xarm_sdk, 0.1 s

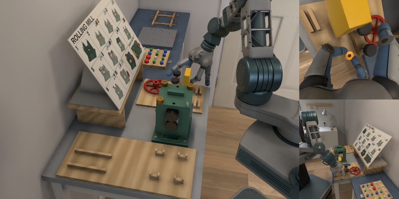R 571 -16 43, 17 39 -90, 91 -41 0, 21, tips 0 -20 157, 103 0 153, 0 20 157, -107 0 152. Base. Camera -187 835 849, 60 -49 -63, -63 -77 0
arm.set_servo_cartesian([571.2, -16.4, 43.1, -179.8, -25.2, 65.7])
arm.set_gripper_position(111)
arm.move_thumb(0.0, -19.7, 156.6)
arm.move_index(103.5, 0.0, 152.9)
arm.move_middle(0.0, 20.3, 156.7)
arm.move_ring(-106.6, 0.0, 151.7)
base.move(0.0, 0.0, 0.0)

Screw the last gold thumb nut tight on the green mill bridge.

arm.set_servo_cartesian([568.3, -16.1, 49.0, -179.7, -25.2, 65.7])
arm.set_gripper_position(30)
arm.move_thumb(0.0, -11.2, 153.1)
arm.move_index(98.2, 0.0, 155.5)
arm.move_middle(0.0, 6.8, 150.3)
arm.move_ring(-105.6, 0.0, 151.7)
